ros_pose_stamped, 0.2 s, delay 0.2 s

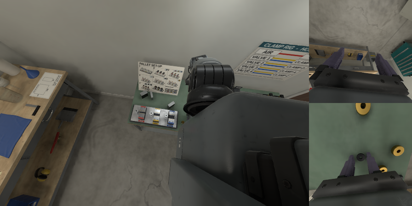R -117 -346 17, 0 0 -100, -1 100 0, 37. L 337 423 304, 36 22 -91, -14 97 18, 94. Base. Head -80 69. Camera 170 -55 997, 6 -36 -93, -98 -17 0
right_pose: {position: {x: -0.1168, y: -0.3462, z: 0.0167}, orientation: {x: 0.007, y: -1.000, z: -0.001, w: 0.002}}
right_gripper: {position: 0.0370}
left_pose: {position: {x: 0.3368, y: 0.4225, z: 0.3044}, orientation: {x: -0.050, y: 0.975, z: 0.102, w: 0.189}}
left_gripper: {position: 0.0940}
base: {forward: 0.0000, left: 0.0000, turn_left: 0.000}
head: {pan: -1.397, tilt: 1.200}

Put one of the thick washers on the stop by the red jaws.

right_pose: {position: {x: -0.1168, y: -0.3458, z: 0.0144}, orientation: {x: 0.006, y: -1.000, z: -0.001, w: 0.002}}
right_gripper: {position: 0.0000}
left_pose: {position: {x: 0.3368, y: 0.4226, z: 0.3044}, orientation: {x: -0.050, y: 0.975, z: 0.102, w: 0.189}}
base: {forward: 0.0001, left: -0.0001, turn_left: 0.000}
